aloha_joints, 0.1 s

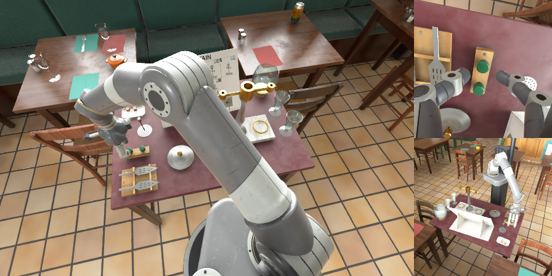R joints -53 51 18 81 -35 58 32, 341 587 836, 2 1 -100, 87 49 3, 40, tips 0 -33 176, 30 125 157, 0 30 178, -30 125 157. Torso joints 731. Base. Camera 7 170 1585, 50 10 -86, 19 -98 0
[-0.925, 0.890, 0.318, 1.413, -0.617, 1.019, 0.560, 0.26, 0.000, -0.033, 0.176, 0.030, 0.125, 0.157, 0.000, 0.030, 0.178, -0.030, 0.125, 0.157, 0.731, 0.000, 0.000, 0.000]

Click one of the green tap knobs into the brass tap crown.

[-0.924, 0.902, 0.316, 1.418, -0.616, 0.996, 0.567, 0.26, 0.000, -0.033, 0.176, 0.030, 0.125, 0.157, 0.000, 0.031, 0.178, -0.030, 0.125, 0.157, 0.731, 0.000, 0.000, 0.000]
